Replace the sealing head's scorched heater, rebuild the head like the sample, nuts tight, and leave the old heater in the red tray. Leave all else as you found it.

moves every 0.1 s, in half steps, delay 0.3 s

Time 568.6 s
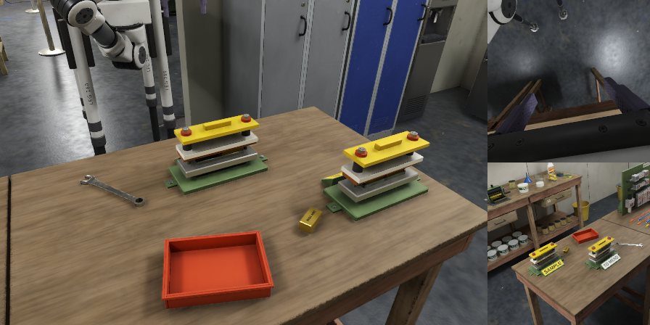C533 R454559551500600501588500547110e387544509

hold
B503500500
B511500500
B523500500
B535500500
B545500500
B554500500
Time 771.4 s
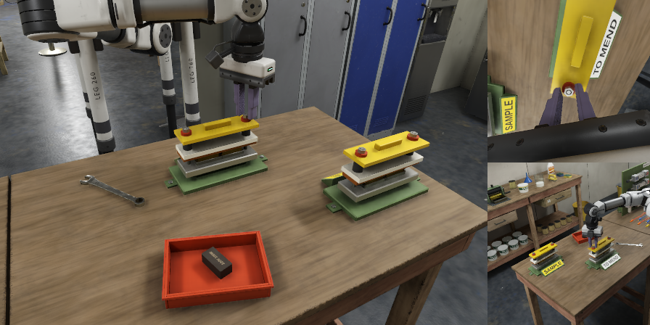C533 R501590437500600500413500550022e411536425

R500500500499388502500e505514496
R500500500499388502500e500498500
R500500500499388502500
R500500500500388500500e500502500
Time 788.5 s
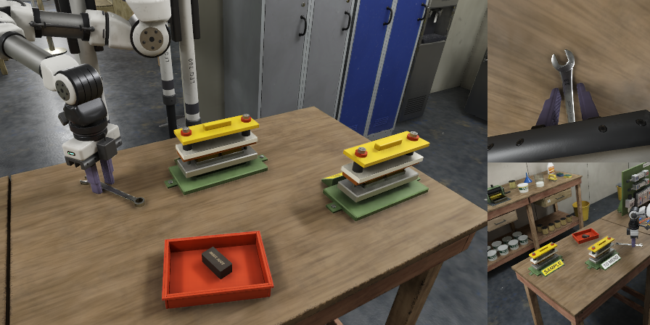C533 R424621412500600501539499592021e355545467

R498492499
R501478498500486500500e499498502
R510462499500460500500e501496498
R518456497500432500500
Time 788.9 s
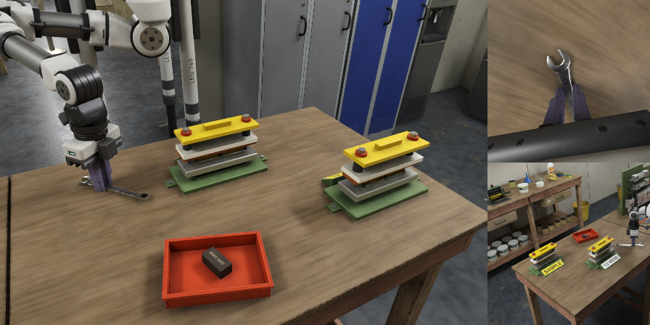C533 R424621411500600500539500592014e355545467

R524456496500408500500
R526458495500396500500
R529462494502392501500
R531462495501390503500
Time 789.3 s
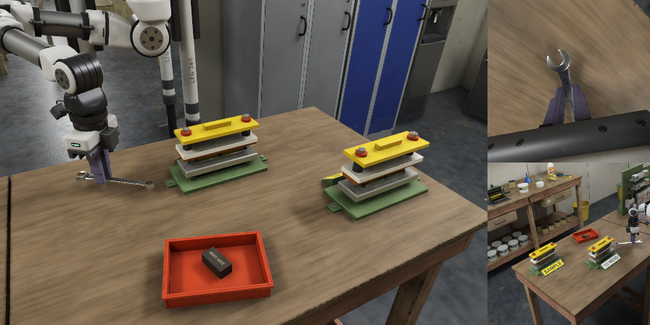C533 R426615411500600500514500599014e355544467

R532462494500390500500e514510473
R531464495500390500500
R532466494500390500500
R534466495500390500500
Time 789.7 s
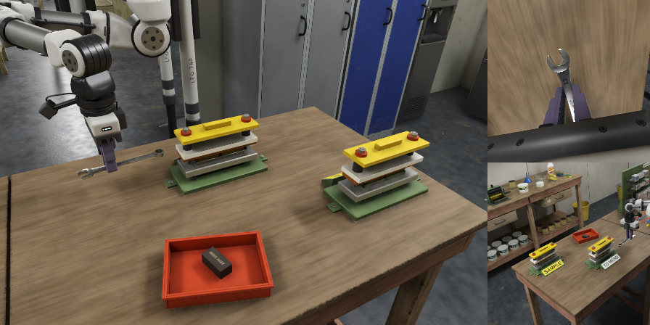C533 R431607410500600500441499581014e358543462

R536464494500390500500
R535466493500390500500
R535466493502390501500e525514463
R536468494502390501500e526510465
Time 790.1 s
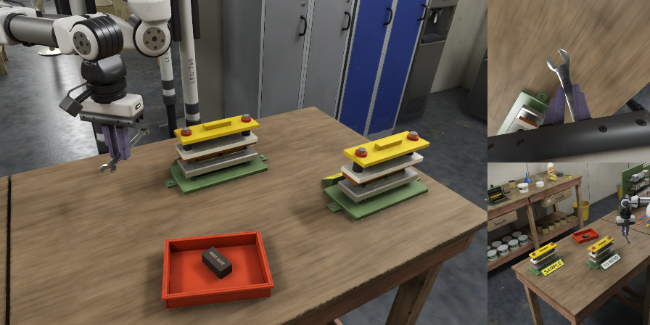C533 R438599409500600500401500514014e362545457

R536470494500390500500e526478476
R536470494500390500500e528474477
R538468495500390500500e528476477
R539470493500390500500e531476477
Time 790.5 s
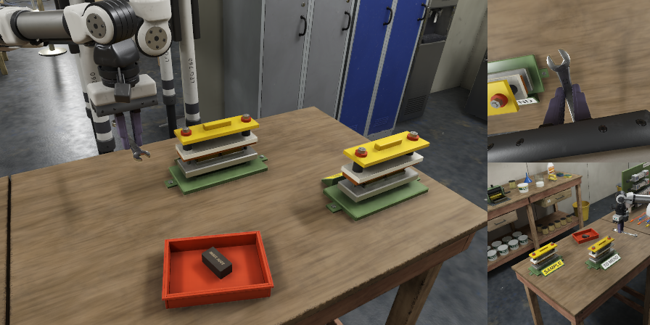C533 R446592407500600501421500439014e367547449

R540472492500390500500e533486473
R542474493500390500500e533480476
R542476493500390500500e535482477
R542478493499390502500e537498471
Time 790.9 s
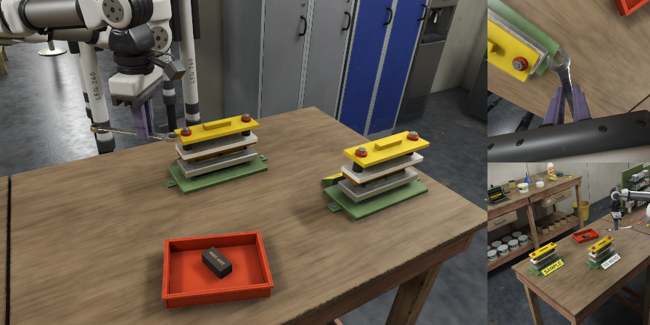C533 R453586406500600500488500401014e373541445

R545484492499390502500e537492474
R546494490500390500500e538488476
R545504492500390500500
R536520494500404500500
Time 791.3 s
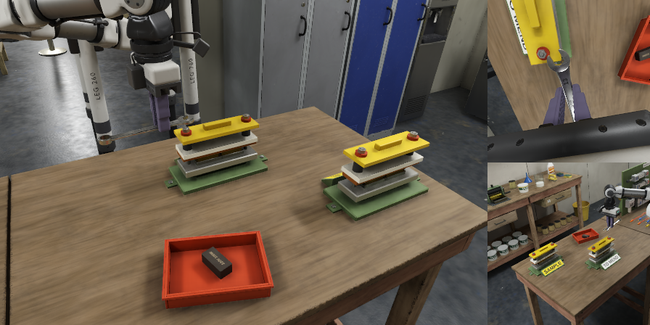C533 R462581405500600500562500422014e380539439

R525536494500428500500e516512486
R512542496500456500500e505494499
R504536500500480500500
R502526501
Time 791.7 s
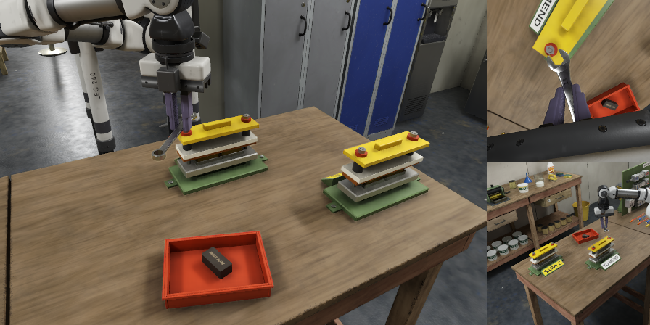C533 R471581403500600500599500486014e388540433

R500514500
hold
hold
hold
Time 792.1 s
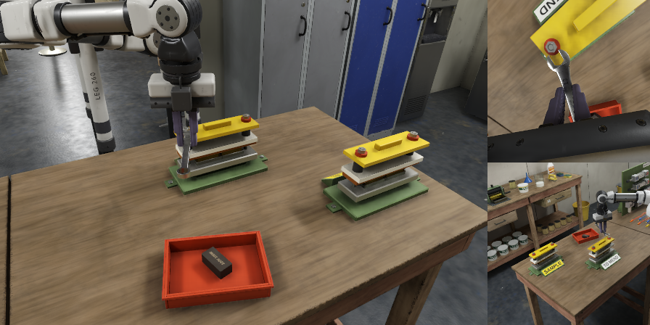C533 R473589403500600500600500506014e388541433

R498502503500498500500
R497504505
R500502504
R501500503
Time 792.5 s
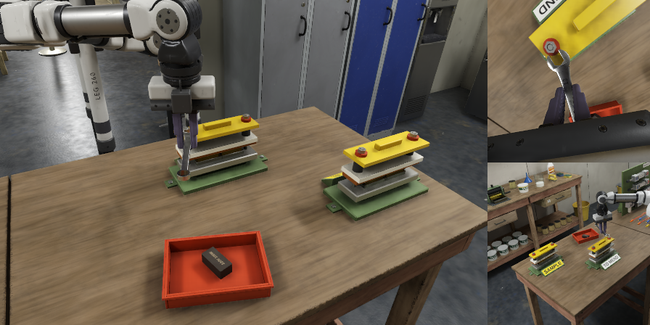C533 R473590403500600500600500506014e388541433

hold
R498500503
hold
R501500503
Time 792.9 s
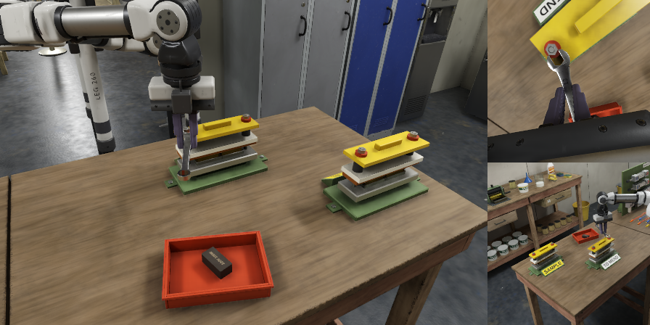C533 R473590403500600500600500507014e388541433

R499500506
R496498510
R494498513
R496500514
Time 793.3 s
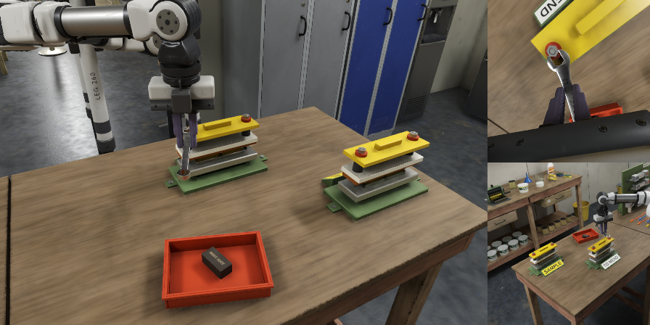C533 R472590404500600500600500507014e388541433

R496500510
hold
hold
R490500501500522500500
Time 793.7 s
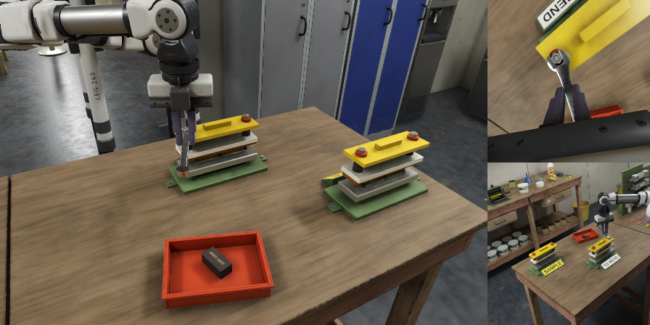C533 R471590407500600500600500507014e386541434

R480500502500544500500
R475500503500556500500
R474500505500558500500
R474500508500558500500
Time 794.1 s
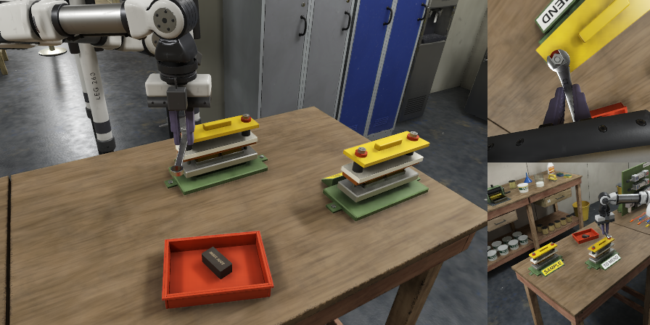C533 R470590407500600500600500497014e385541435

R475500510500558500500
R477500514500558500500
R478500517500558500500
R480500518500560500500
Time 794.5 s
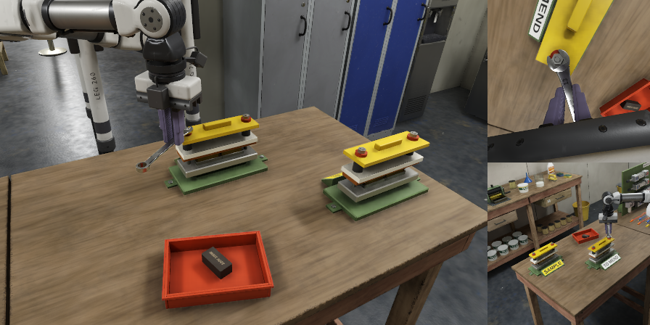C533 R465590407500600500591500458014e381538439

R480500521500560500500
R484500523501558498500
R485500524501558498500e483494520
R489500526501560498500e483508513
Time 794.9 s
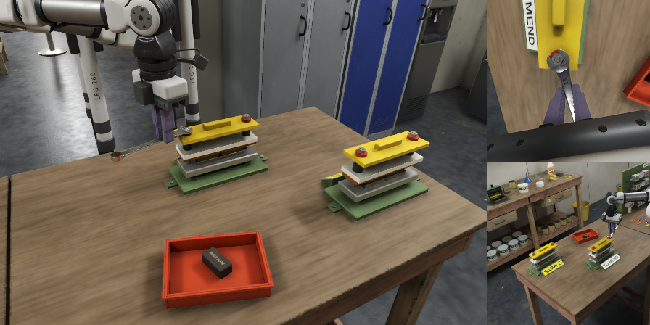C533 R460590410500600500566500425014e377535443

R491500527500560500500e486502512
R494500529500560500500
R497500528501560498500e490498513
R498500529501560498500e490512505
